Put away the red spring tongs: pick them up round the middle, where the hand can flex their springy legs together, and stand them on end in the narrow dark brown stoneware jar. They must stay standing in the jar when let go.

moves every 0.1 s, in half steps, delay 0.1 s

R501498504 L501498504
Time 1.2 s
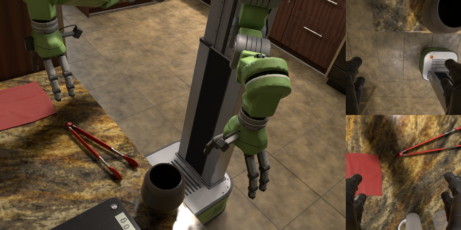C541 R436639437500600500561500421126t518426647i518574647m482574647r482426647e475593502 L554648379500600500439500579126t518574647i518426647m482426647r482574647e566612451

R508504501500492500500t500506500i500494500m500494500r500506500 L506498497
R518512499500480500500t500512500i500489500m500489500r500511500 L512498488
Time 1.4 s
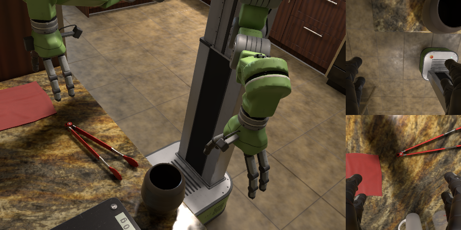C541 R436639437500600500561500421126t518426647i518573647m482573647r482427647e474593502 L554648379500600500439500579126t518574647i518426647m482426647r482574647e566612451

R529520493500464500500t500511500i500489500m500489500r500511500 L519498481
R537526490500452500500t500509499i500490499m500490499r500511499 L522498476
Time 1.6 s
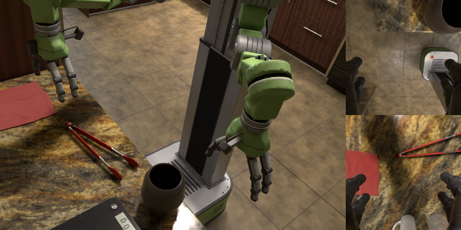C541 R438641436500600500569500427114t518435647i518565647m482565647r482435647e475594502 L555648377500600500439500579126t518574647i518426647m482426647r482574647e566612449

R541534489500446500500t500506500i500489500m500489500r500511500 L524498472
R541534489498444500500t500505500i500489500m500489500r500511500 L527498467
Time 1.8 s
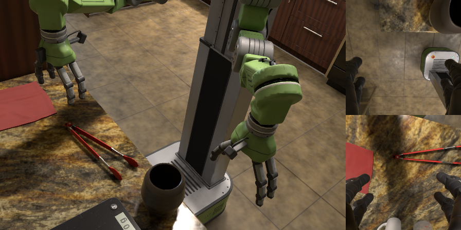C541 R442645434500600501582500442103t518440647i518559647m482559647r482441647e478595502 L558648374500600500439500579126t518574647i518426647m482426647r482574647e567612447

R539534489498444500500t500506500i500488500m500488500r500512500e517526495 L529496467
R535534490500444500500t500507500i500496500m500496500r500504500e515522493 L529496467e509490468
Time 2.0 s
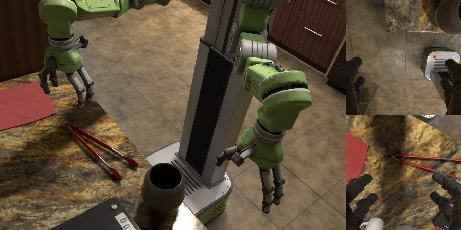C541 R447649433500600500592500461093t518443647i518552647m482552647r482448647e480598502 L561648370500600501439499579126t518574647i518426647m482426647r482574647e568611443

R533534492500444500500t500508500i500496500m500496500r500504500e515518493 L529496467e509484470
R531534493500444500500t500508500i500497500m500497500r500503500 L529496465e509488468
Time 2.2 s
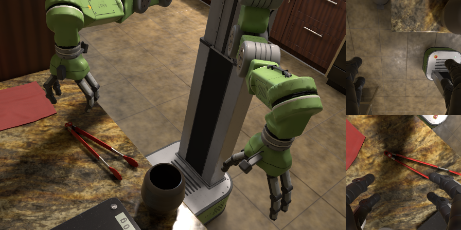C541 R450652431500600500598500482085t518448647i518549647m482549647r482452647e482601501 L564647366500600501439499579126t518574647i518426647m482426647r482574647e569610439

R530538495500444500500i500484499m500484499r500516499 L527500469e509492468
R527536493500444498500t500498500i500498500m500498500r500502500 L526498471e509492472
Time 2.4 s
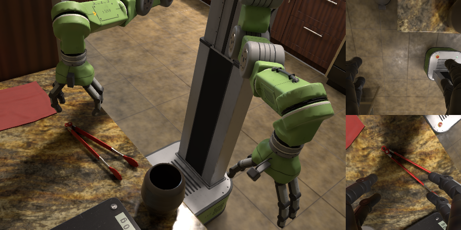C541 R454658430500600500600500508074t518454647i518544647m482544647r482456647e485603501 L568648361500600501439499579126t518574647i518426647m482426647r482574647e571607434

R525536494500446498500t500499500i500499500m500499500r500501500 L522496474e508492474
R524536496498446500500t500501500i500506500m500506500r500494500 L519498479
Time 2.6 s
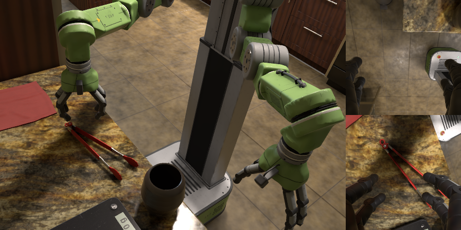C541 R457662429501600501596499529074t518452647i518542647m482542647r482458647e486604500 L570648357500600501439499579126t518574647i518426647m482426647r482574647e572606432

R522538496498444500500r500496500 L514496487
R520538497498444500500
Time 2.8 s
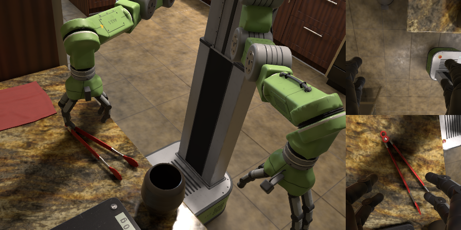C541 R459665428500600500590500544074t518453647i518544647m482544647r482457647e487605501 L572648356500600501439499579126t518574647i518426647m482426647r482574647e572606430

R516534499498448500500
R512530500500456500500
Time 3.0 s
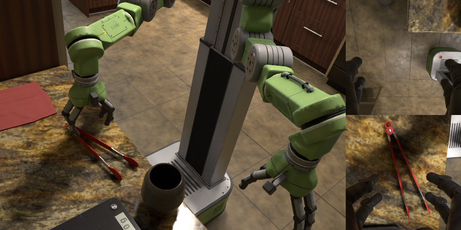C541 R461669428500600500579500561074t518454647i518545646m482545646r482455647e488606500 L572647355500600500439500579126t518574647i518426647m482426647r482574647e572606430

R508522501500466500500
R508516501498474500500
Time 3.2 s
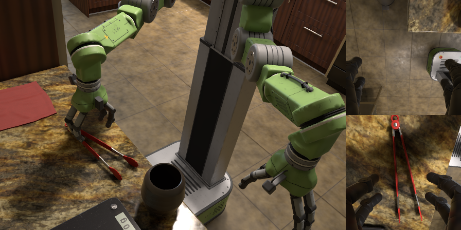C541 R462672427500600501568499573075t518454647i518545646m482545646r482455647e488607500 L572647355500600500439500579126t518574647i518426647m482426647r482574647e572606430

R505510503498484500500
hold
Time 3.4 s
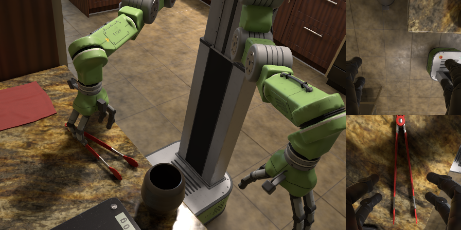C541 R463674427500600500562500579075t518454647i518545646m482545646r482455647e489608500 L572647355500600500439500579126t518574647i518426647m482426647r482574647e572606430

R501498504 L501498504
Re499512496 Le499498496
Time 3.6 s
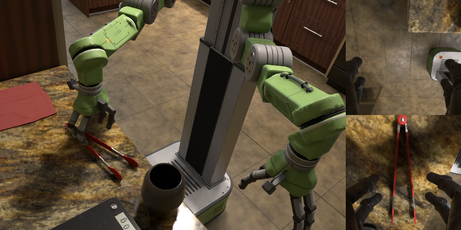C541 R463674427500600500561500579075t518454647i518545646m482545646r482455647e489608500 L572647355500600500439500579126t518574647i518426647m482426647r482574647e572606430

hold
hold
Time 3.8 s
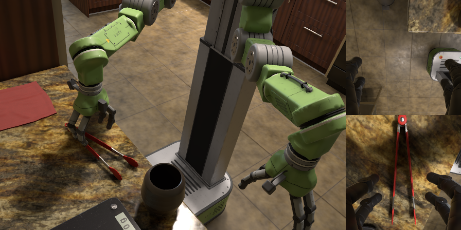C541 R463675427500600500561500579075t518454647i518545646m482545646r482455647e489610500 L572648355500600500439500579126t518574647i518426647m482426647r482574647e572606430

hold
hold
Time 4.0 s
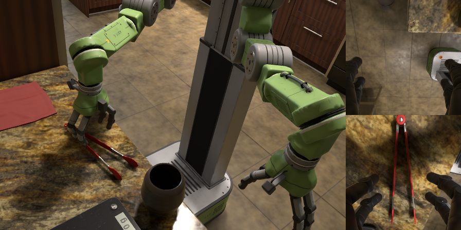C541 R463674427500600500561500579075t518454647i518545646m482545646r482455647e489610500 L572647355500600500439500579126t518574647i518426647m482426647r482574647e572606430

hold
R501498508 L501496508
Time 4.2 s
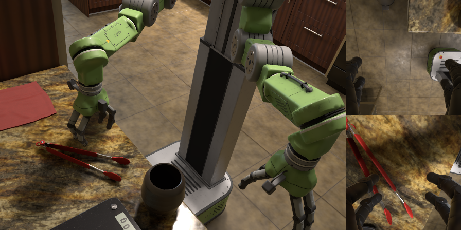C541 R463674427500600500561500579075t518454647i518545646m482545646r482455647e489610500 L572648355500600500439500579126t518574647i518426647m482426647r482574647e572606430

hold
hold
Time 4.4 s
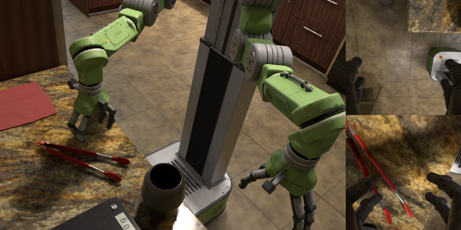C541 R463674427500600500561500579075t518454647i518545646m482545646r482455647e489610501 L572647356500600500439500579126t518574647i518426647m482426647r482574647e572606431

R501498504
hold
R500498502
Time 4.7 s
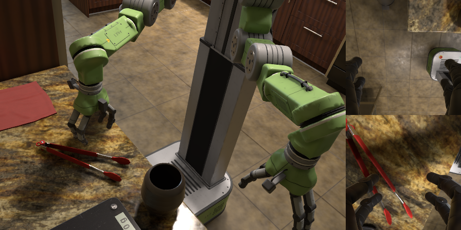C541 R463674427500600500561500579075t518454647i518545646m482545646r482455647e489610501 L572647356500600500439500579126t518574647i518426647m482426647r482574647e572606431

R488498488496490503500
R473498470492478503500
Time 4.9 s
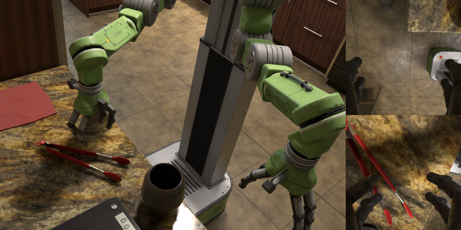C541 R462674427500600500560500580075t518454647i518545646m482545646r482455647e489610501 L572647356500600500439500579126t518574647i518426647m482426647r482574647e572606431

R467500463489470504500
R470504465487466506500
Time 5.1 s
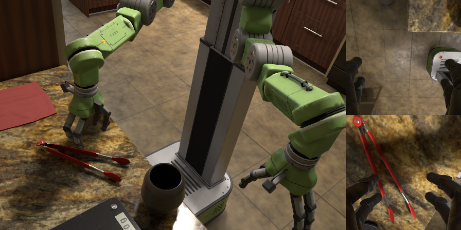C541 R459674423499600497552503585075t518454647i518545646m482545646r482455647e487608498 L572647356500600500439500579126t518574647i518426647m482426647r482574647e572606431

R475508474487464508500
R481510481487464506500
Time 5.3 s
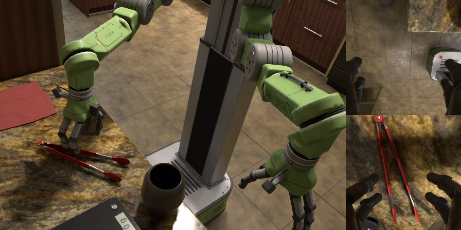C541 R456675418497600492541508591075t518454647i518545646m482545646r482455647e486607496 L572647356500600500439500579126t518574647i518426647m482426647r482574647e572606431

R488508492490476504500
hold
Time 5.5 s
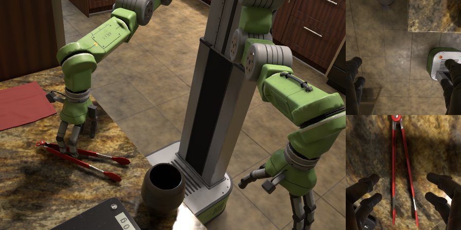C541 R454677416497599488529512595075t518454647i518545646m482545646r482455647e485608496 L572647356500600500439500579126t518574647i518426647m482426647r482574647e572606431

hold
hold
